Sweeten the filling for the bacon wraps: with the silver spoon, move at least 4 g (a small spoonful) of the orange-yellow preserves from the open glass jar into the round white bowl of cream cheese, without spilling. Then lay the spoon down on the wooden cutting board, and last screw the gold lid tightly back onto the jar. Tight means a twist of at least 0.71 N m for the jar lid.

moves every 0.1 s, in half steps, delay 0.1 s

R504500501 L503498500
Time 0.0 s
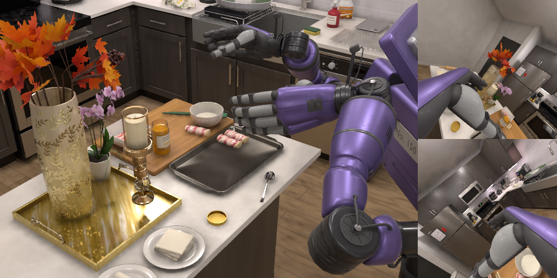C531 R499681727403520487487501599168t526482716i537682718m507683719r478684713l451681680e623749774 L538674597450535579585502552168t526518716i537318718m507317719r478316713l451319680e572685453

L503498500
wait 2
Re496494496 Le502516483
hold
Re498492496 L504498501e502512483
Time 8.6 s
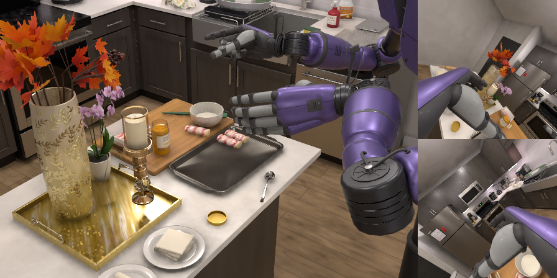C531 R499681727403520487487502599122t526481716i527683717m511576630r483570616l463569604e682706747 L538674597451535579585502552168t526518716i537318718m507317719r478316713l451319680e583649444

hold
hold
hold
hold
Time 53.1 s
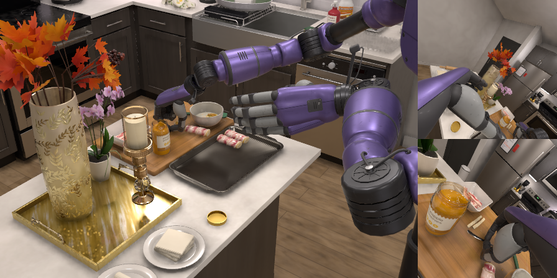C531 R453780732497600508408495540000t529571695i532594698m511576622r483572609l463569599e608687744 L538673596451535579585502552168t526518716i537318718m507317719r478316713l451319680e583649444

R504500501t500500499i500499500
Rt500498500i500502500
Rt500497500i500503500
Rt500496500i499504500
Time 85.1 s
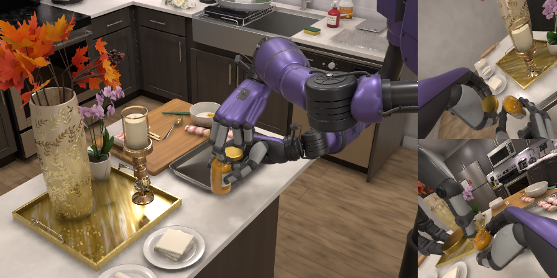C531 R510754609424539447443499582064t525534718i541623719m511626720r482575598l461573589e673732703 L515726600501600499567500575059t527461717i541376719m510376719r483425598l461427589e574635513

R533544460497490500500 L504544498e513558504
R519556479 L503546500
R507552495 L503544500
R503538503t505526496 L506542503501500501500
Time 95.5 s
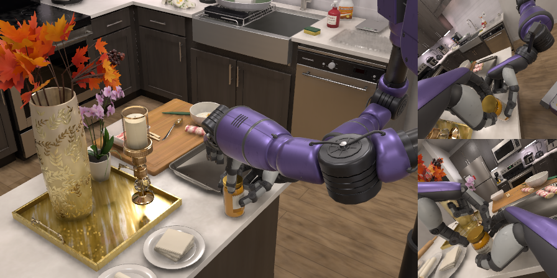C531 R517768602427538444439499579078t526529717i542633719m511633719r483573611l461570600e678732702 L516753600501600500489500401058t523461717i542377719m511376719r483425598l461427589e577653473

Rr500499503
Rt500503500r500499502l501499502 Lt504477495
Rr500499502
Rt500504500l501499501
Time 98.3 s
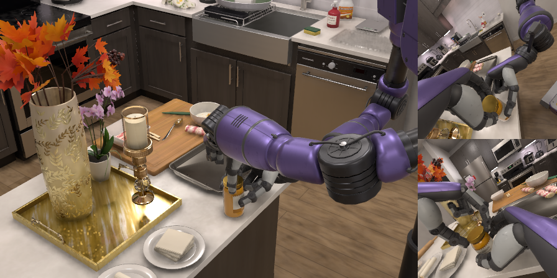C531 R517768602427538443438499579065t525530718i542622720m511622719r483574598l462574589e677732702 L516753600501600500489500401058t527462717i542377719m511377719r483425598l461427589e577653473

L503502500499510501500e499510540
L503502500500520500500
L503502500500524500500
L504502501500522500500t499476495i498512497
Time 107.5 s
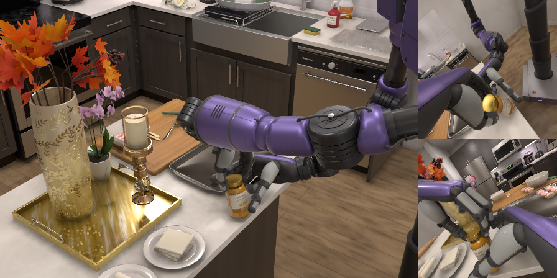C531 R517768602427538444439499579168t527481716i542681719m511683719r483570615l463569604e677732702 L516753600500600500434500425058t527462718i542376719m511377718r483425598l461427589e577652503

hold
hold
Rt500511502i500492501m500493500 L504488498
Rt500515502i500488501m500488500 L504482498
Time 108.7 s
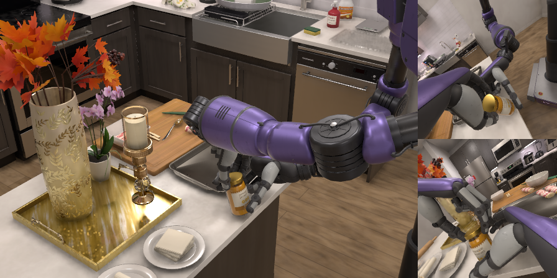C531 R517769602427539444438499579140t526486718i541655720m511650719r483570615l463569604e677732701 L515750600500600499454499411058t527462718i542376719m511377718r483425598l461427589e576652487

R497506494503500497500i500491500m500495500 L503494497503470500500
R497506494503500497500t500508502i500501500m500498500r500500499l501500500 L503494497503470500500e502506477
R497508494501500496500t500504501i500498500m500497500r499500500 L504492498501472499500
R497508494501500496500t500510500i500497500r500500501 L503490500503472500500
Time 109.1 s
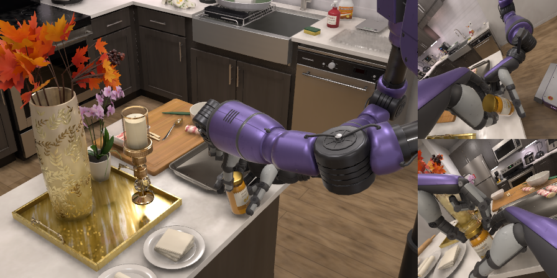C531 R516770601428541444438499579132t526487718i541646720m511644719r483570615l463569604e676733700 L515751600500600499473498404058t527462718i542376719m511377718r483425598l461427589e576652479

Rt500508499 L503492500503470500500t501475495m500509498
Rt500508499 L503492500503470500500
Rt500509500 L503492500503472500500e501496487
Rt500511500 L503492500501472499500e500492492
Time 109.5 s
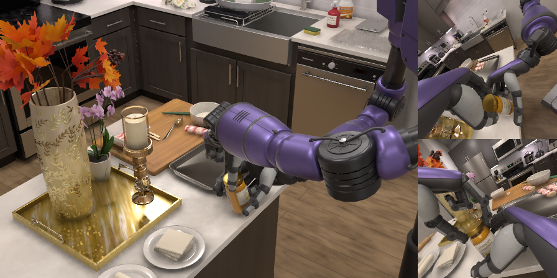C531 R515772600429542444438500579118t526498718i541643720m511643719r483570616l463569604e675733699 L515751600500600499496499400058t527461718i542376719m511377718r483425598l461427589e576650471

Rt500511500 L503490500500472500500
Rt500511500 L503492500500472500500
Rt500511500 L503490500501476501500
Rt500505500i500497499m500497499r500500498 L504492498501480501500
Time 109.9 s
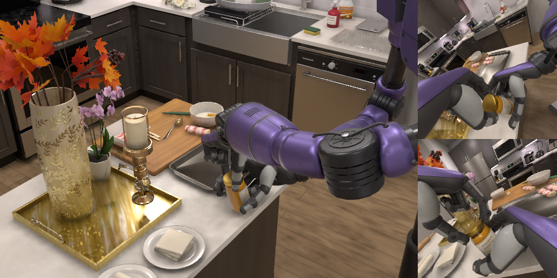C531 R515772600429542444438500579103t526513718i541643720m511643719r483570616l463569604e675733699 L515751600501600499521499402058t527461718i542376719m510377718r483425598l461427589e575643465

Rt501513499i499492499m500492498r500500495l500501496 L506496500
Rt500500499i500501500m500501500r499500500l500500501 L506504500500498500500
Rt500501500r500500502 L504506501
Rm500505501l500499502 L504504501
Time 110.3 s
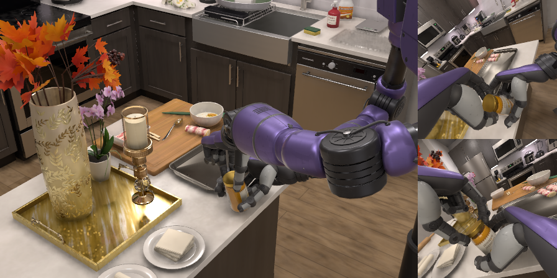C531 R515772600429543444438500579088t527523717i541638719m511638718r483570613l463569602e675733699 L515751600500600500528500404058t527461718i542376719m510377718r483425598l461427589e575642464

L504498501
Rl501500500
hold
hold
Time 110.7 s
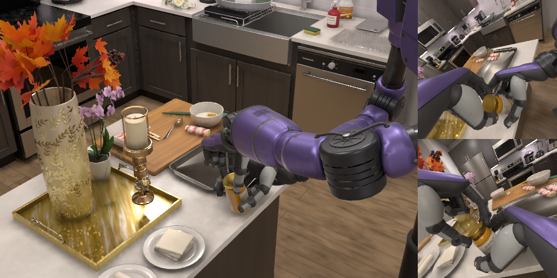C531 R515772600429543444438500579096t526520718i541643719m511643719r483570616l463568604e675733699 L515753600500600500527500404058t527461718i542376719m510377718r483425598l461427589e576644464

hold
hold
L506492500
hold
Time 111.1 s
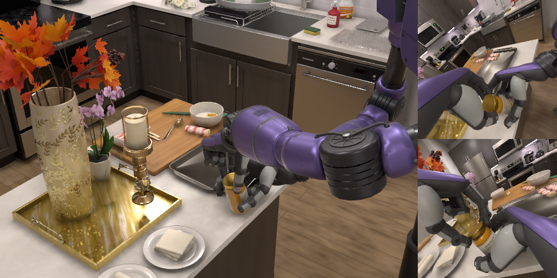C531 R515772600429543444438500579096t526520718i541643719m511643719r483570616l463568604e675733699 L515753600500600500527500404058t527461718i542376719m510377718r483425598l461427589e576644464

hold
L504492501
hold
hold
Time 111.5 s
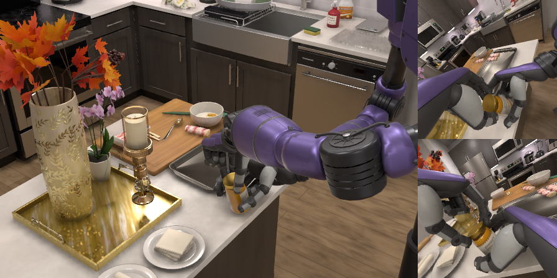C531 R515772600429543444438500579096t526520718i541643719m511643719r483570616l463568604e675733699 L516753600500600500527500404058t527461718i542376719m510377718r483425598l461427589e576644464

Lt500476494i497513497
hold
Rt500509500i500492500m500492500 L506492500499498501500
Rt500502500i500499500m500499500 L507490501496498507500
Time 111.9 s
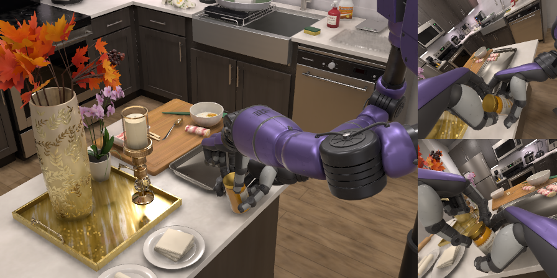C531 R515772600429543444438500579096t526521718i541642719m511643719r483570616l463568604e675733699 L516753600500600500528500404058t527461718i541376719m510377718r483425598l461427589e575643464

R501498499t500510499i500495499m500496499r500501497l500500497 L509490502494500513500e492486517
R497498497t500504500i500495500m500495500r499500500l500499500 L510492504492502517500
R494500495i500495500m500495500l500500501 L510494504492500517500
R494500492t500503500i500496500m500496500r500500501 L510496501491500516500
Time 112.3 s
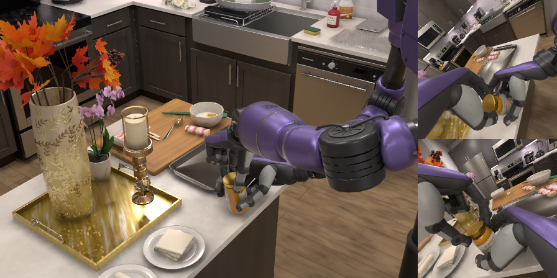C531 R514772600429542444438500579081t527529717i541636719m511637719r483571614l463568603e674733699 L516752600491600496528499404058t527461718i541376719m510377719r483425598l461427589e574639465

R494498492i500499500m500499500 L511500499489502515500
R495498493t500512498i500494499m500495499r500501496l501501497 L513500501491502516500
R494498495t500501500i500499500m500499500r499500500l501500500 L511500502494502513500e498502514
R495500493t500509499i500495499m500495499r500500497l501500498 L510500501496502507500e497500516
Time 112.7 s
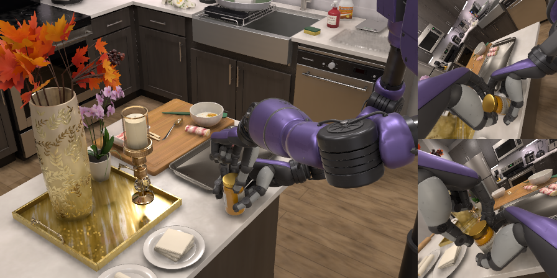C531 R512772598429542444438500579068t527537717i541630719m511631718r483571614l463569603e672734697 L516753600477597490529497404058t527461718i541376719m510377719r483425598l461427589e574638466

R495500493t499495501i500501501m500500501r500500502l500499502 L506502500497500503500
R495500493
R496498496r500500502
Rt500498500
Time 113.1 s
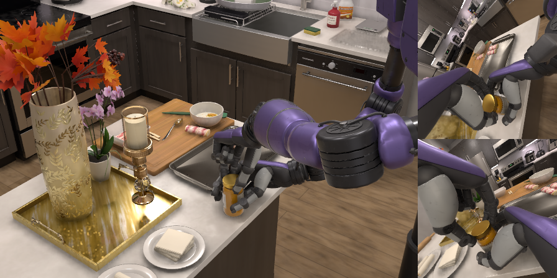C531 R510772597429542444438500579070t526535717i541631719m511631719r483571615l462568604e671734696 L516754600474596488529496404058t527461718i541376719m510377719r483425598l461427589e574639467

hold
hold
hold
hold
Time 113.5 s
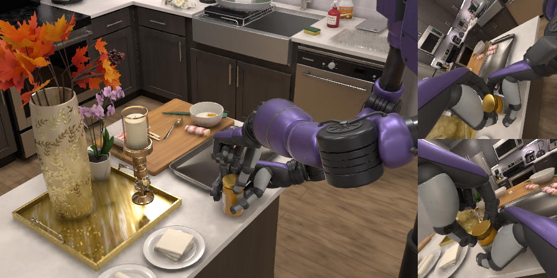C531 R510772597429543444438500579072t526533717i541631720m511631719r483571615l462568605e671734695 L516754600474596488529496404058t527461718i541376719m510377719r483425598l461427589e574639467

L508496500
hold
hold
hold
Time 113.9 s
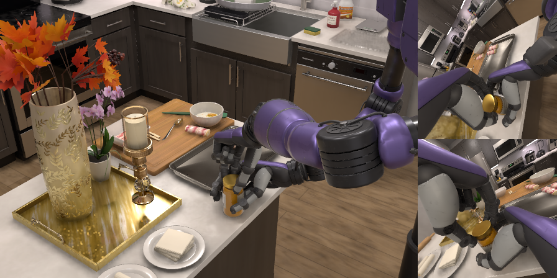C531 R510772597429543444438500579072t526533717i541631720m511631719r483571615l462568605e671734695 L516754600474596488529496404058t527461718i541376719m510377719r483425598l461427589e574639466

hold
hold
Rt500505500i500494500m500495500 Lt500488498i499507499m500505499
Lt499500500i500501500m500501500l500500501
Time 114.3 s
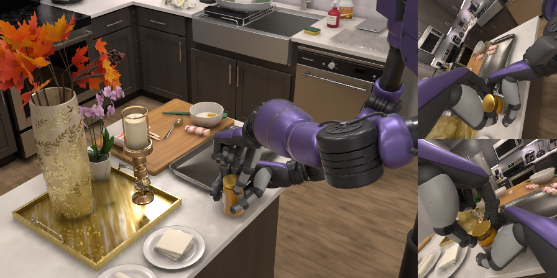C531 R510772597429543444438500579072t526533717i541631720m511631719r483571615l462568605e671734695 L516754600474596488529496404058t527461718i541376719m510377719r483425598l461427589e574639467

Ri500494500m500495500 Lt500501500i500499500m500499500l500500501
Rt500504500i500497500m500496500 Lt500502500i500497500m500497500l501500500
Lt500502500i500496500m500496500l501500500
R503498500t500499500i500499500m500499500 Lt500507500i500492500m500492500r500501503l501501503
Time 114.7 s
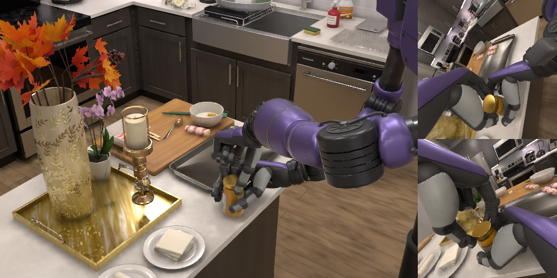C531 R510772597429542444438500579060t526538717i541624720m511625719r483570616l462568605e671734695 L516753600474596489529496404064t527464718i542374719m510375719r483425598l461427589e574638466

Rt500503499i500496499m500498499r500500498l501501498 Lt499507500m500493500r500506506l500500506
Rt501508499i500494499m500496499r500500495l501501495 Lm501495500r500501508l501502507
Rt501512499i500493499m500495499r500500495l502501495 Lt500501500i500496500r500501506l502505507
Rt501511498m500496499r500500495l501501496 Lt500499500i500495500r500501504l502504506
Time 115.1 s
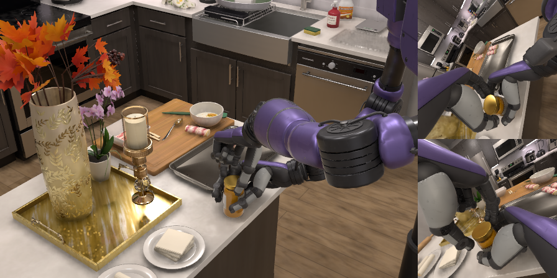C531 R510772597429542444438500579053t526541717i541620719m511621718r483570612l463569601e671734696 L516753600474596489529496404078t526472718i541369719m511367719r483428605l461429596e574638466

Rt500498501i500505501m500503501r500500504l500500503 Lm500499500r500501503l501502505
R503498500501500501500t499494501i500507501r500500504l500499503 Li500494500r500500503l501500503
Rt499493502i500507501m500504501 L504500501500496497500r500500504l501500503
R501498496t500497500r500500503l500500502 L503498500504490493500i500495501r500500504l501499503
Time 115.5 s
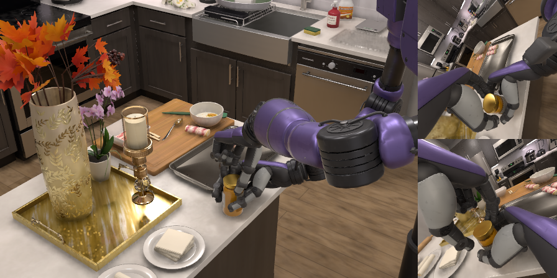C531 R510772597429542444438500578055t526541718i541624720m511622719r483570614l463569602e671734696 L516753600475596489529496404078t526471718i541367719m511366719r483429610l463432602e574638466

R500498494t501500500 L500496500507484490500r500500504
R498498493t500501500i500499500 L499496499508480488500r500500503
Rt500501500i500498500 L499496499509478487500
Ri500497500r499500501 L499494499512476487500i501495500
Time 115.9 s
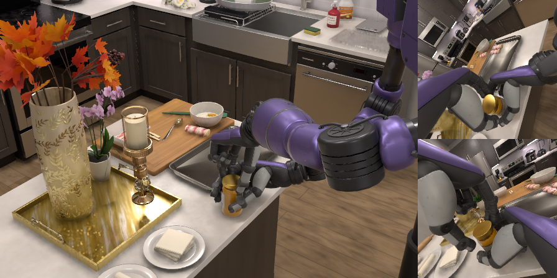C531 R510772596429542444438500578058t526540718i541627720m511623719r483570615l462569604e670734696 L516753600483598490538497408078t526471718i541367720m511366719r483429614l463431604e575640466

R503500497i500496499 L497494497511476488500
L499496499511476488500
Ri501497499 L499496499509478487500e504518504
L500498497508482488500
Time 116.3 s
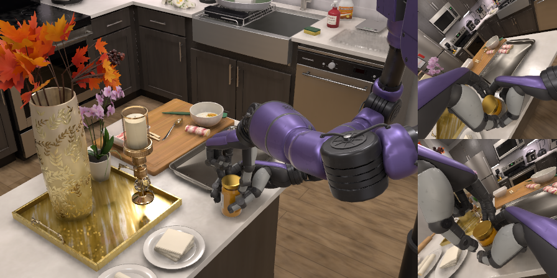C531 R509772596429542444438500578056t526541718i541623719m511623719r482570616l462569604e670734695 L516752600496600497555500417079t526471718i542365719m511366719r483429615l463431604e576645463

L501498499505486494500
L504500498i500498500
Ri499500501 Li500499500
Rr501500500
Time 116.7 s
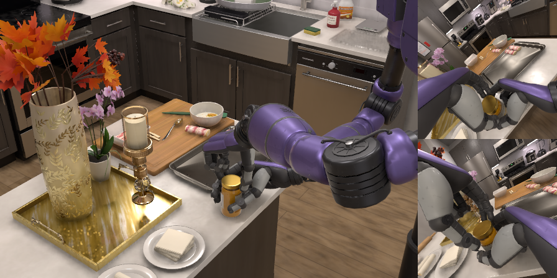C531 R509772596429542444438500578055t526541718i542622719m511623719r482570616l462569604e670734695 L516752600501600500562500422080t526471718i542364719m511366719r483429615l463431604e577646462

Li500500501
hold
L503500500i500501500
L503502500
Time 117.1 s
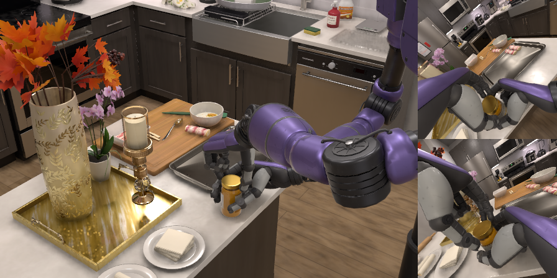C531 R509772596429542444438500579056t526541718i541623720m511623719r483570616l462569604e670734695 L516752600500600500562500422079t526471718i542365720m511366719r483429615l463431604e577646462

hold
L503502500i499500500
Ri500500499
hold
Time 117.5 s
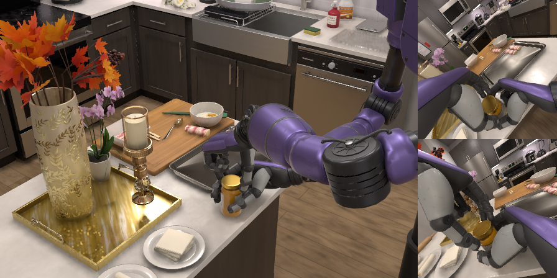C531 R509772596429542444438500579056t526541718i541623720m511623719r483570616l462569604e670734695 L515752600500600500562500421079t526471718i541366720m511366719r483429615l463431604e577647462

Rt500504500i500496500m500497500 Lt500496500i500503500m500503500
Rt500505500m500495500 L501498501t500494500i501505500m500505500
Rt500505500 Li501505500m500505500
Rt500505500i500495500m501500500 L501498501t500495500i500505500m500505500
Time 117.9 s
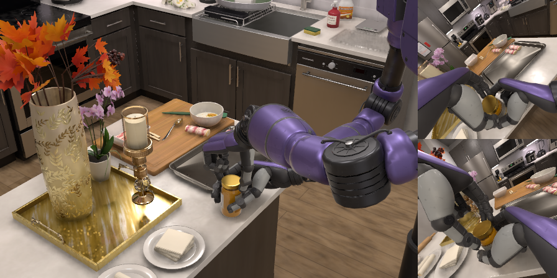C531 R509772596429542444438500579048t527545718i541619720m511620719r483570616l462569604e670734695 L515752600500600500562500422071t526467718i541370720m511369719r483429615l463431604e577647462

Rt499500500i500495500m500501500 Lt500496500i500506500m500505500
Rt500499500i500495500 Lt500496500i500506500m500505500
R500498500i500495500 Lt500500499i500506500m500500501
Ri500495500 Lt500492498i499503499m500503499r500500499l500500499
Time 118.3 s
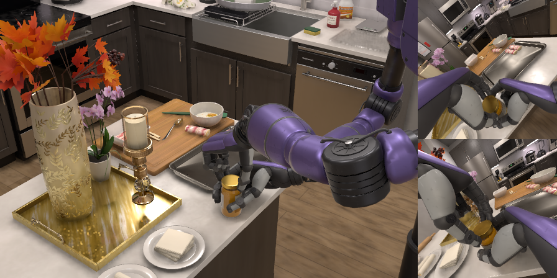C531 R509772596429542444438500579046t526545718i541613720m511621719r483570616l462569604e670734695 L515752600500600500562500422063t527464718i542375720m511374720r483429615l463431604e577647462

Ri500495500 Lt501482496i499507498m500508497r499500495l500500495
R501498499t500505499i500498499m500498499r499500499 L506500500t502474495i499511497m500512496l501500495
R501498499t501514497i499495498m500494498r499501496l501500497 Lr500500495l501499496
Rt502523495i499491497m500490497r500500495l501501496 Lt502475495i499511498r500499495l501499496
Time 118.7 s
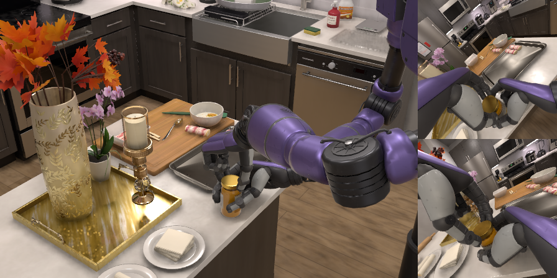C531 R509772596429542444438500579044t526545718i541610720m511620719r483570616l462569604e670734695 L515752600500600500562500422060t526462717i542376719m511375719r482429611l463431600e577647462

Rt502525494i499489497m500489497r500500495l501501496 Lm499512497r500499495l501499496
R501498501r500500495l501501496 Lr500499495l501499496
Ri498489497m499490497r500501495l501501496 Li498511498r500499495l500499496
Rr500501495l501501496
